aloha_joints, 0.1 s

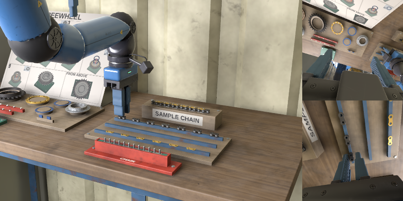R joints 8 20 73 0 -93 -87, 554 -283 45, 0 0 -100, -98 18 0, 16. L joints -28 50 65 0 -115 28, 617 -67 293, 0 0 -100, 0 -100 0, 94. Torso joints 806. Base. Camera -433 -676 420, 91 29 -31, 30 -95 0
[-0.486, 0.878, 1.130, -0.001, -2.007, 0.486, 1.00, 0.141, 0.349, 1.268, 0.001, -1.616, -1.526, 0.17, 0.806, 0.000, 0.000, 0.000]

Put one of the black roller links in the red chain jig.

[-0.486, 0.876, 1.134, 0.000, -2.010, 0.486, 1.00, 0.138, 0.356, 1.257, 0.001, -1.606, -1.523, 0.17, 0.806, 0.000, 0.000, 0.000]
